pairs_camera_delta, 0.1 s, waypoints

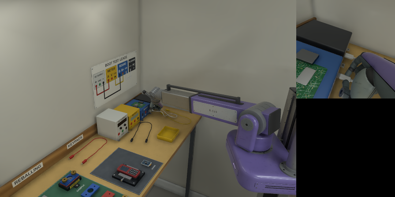R 24 96 1765, -38 80 46, 56 -19 81, 0, tips 16 37 104, 19 57 103, 7 33 70, -8 29 63, -18 31 56. Base. Camera 845, 0 -91 -41

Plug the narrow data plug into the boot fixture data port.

position x=-5 y=-1 z=+1 rotation rx=-1.0 ry=+0.6 rz=-1.0 thumb thumb_x=+5 thumb_y=+21 thumb_z=-15 index index_x=+4 index_y=-17 index_z=-13 middle middle_x=+0 middle_y=+0 middle_z=+0 ring ring_x=+0 ring_y=+0 ring_z=-1 little little_x=+1 little_y=+0 little_z=+0 | base forward=+0 left=+0 turn_left=+0.0
